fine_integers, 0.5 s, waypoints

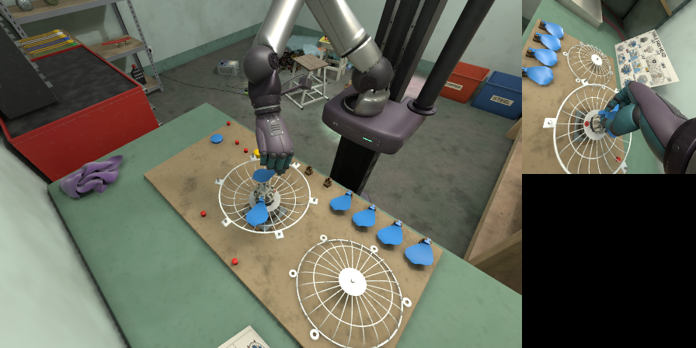R 496 6 191, 7 -3 -100, 44 90 0, 4, tips 15 31 124, 16 55 126, 7 45 63, -10 43 56, -22 42 51. Base. Camera 795 263 626, -45 -48 -76, -70 71 -3
49611,634,19060,6995,29866,-212,385,1510,3128,12433,1625,5539,12556,664,4487,6334,-985,4260,5646,-2183,4157,5116,0,0,0

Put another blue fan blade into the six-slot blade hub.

56226,-1943,16963,8509,29135,-325,0,1612,4090,12184,1771,4644,12263,658,4531,6362,-989,4264,5594,-2143,4153,5162,-3,-4,-5
